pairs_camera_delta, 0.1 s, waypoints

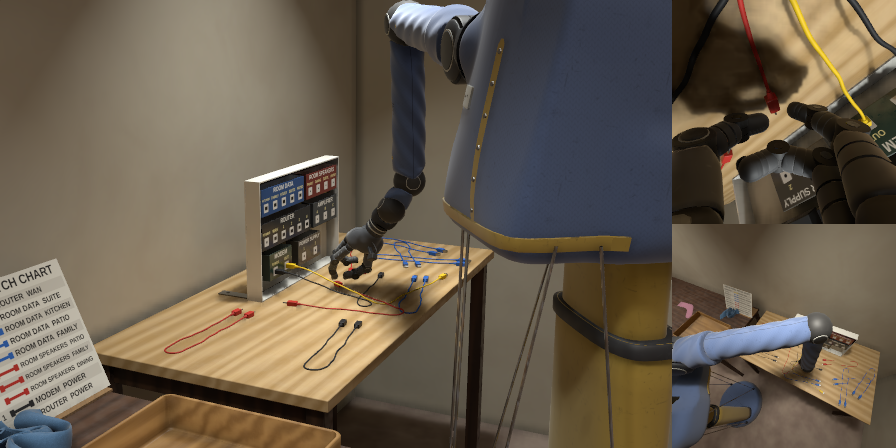R 9 140 2447, -55 68 49, -82 -33 -46, 0, tips 0 -29 171, 15 13 178, -15 -25 119. Base. Camera 1573, 0 -97 -23

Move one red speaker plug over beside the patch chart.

position x=-2 y=+12 z=+4 rotation rx=-0.1 ry=+3.3 rz=+0.7 thumb thumb_x=+0 thumb_y=+0 thumb_z=+0 index index_x=+0 index_y=+1 index_z=+0 middle middle_x=+0 middle_y=+0 middle_z=+0 | base forward=+0 left=+0 turn_left=+0.0
